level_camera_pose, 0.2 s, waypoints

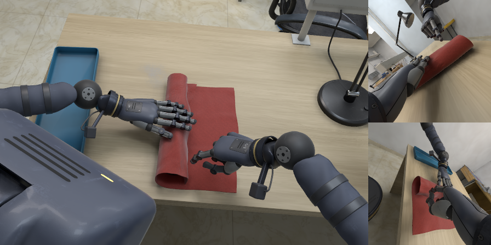R 135 760 419, -8 100 5, -84 -9 53, 0, tips 33 78 94, 29 110 121, 5 40 64, -10 38 58, -22 37 55. L -8 832 561, 46 89 -4, -88 46 7, 29, tips 56 -104 73, 27 -143 97, 4 -153 101, -18 -145 97, -40 -123 84. Camera 821, 6 81 59, 100 -7 0
R534690355492600505416491553000t500500500i500500500m500500500r500500500l500500500 L498708390546589496412546507029t500500500i500500500m500500500r500500500l500500500

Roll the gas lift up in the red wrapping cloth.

R537694356484598512423480561000t500500501 L498710390544590496411544507032t501503504r500501501l500502502
